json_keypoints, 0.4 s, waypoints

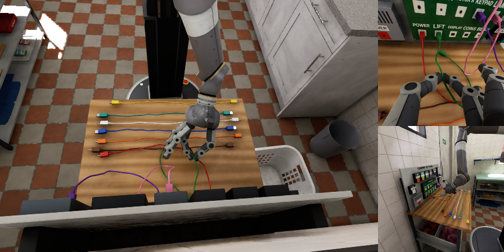R 619 15 879, 69 -24 -69, -23 -97 10, 0, tips 0 -8 176, 30 95 176, 0 9 179, -30 95 176. Camera 862 -120 1565, -45 17 -88, 16 98 11
{"arm": {"points": [535.8, 42.9, 960.9, 620.8, 24.4, 877.6, 616.3, 5.0, 879.7], "thumb": [0.0, -8.1, 176.3], "index": [30.3, 95.0, 176.2], "middle": [0.0, 9.2, 179.1], "ring": [-30.3, 94.8, 176.0]}}

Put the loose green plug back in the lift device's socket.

{"arm": {"points": [516.7, 45.2, 957.9, 600.6, 30.5, 872.8, 596.3, 11.0, 874.2], "thumb": [0.0, 3.6, 170.8], "index": [30.3, 94.6, 176.4], "middle": [0.0, -9.4, 170.3], "ring": [-30.3, 94.4, 176.2]}}
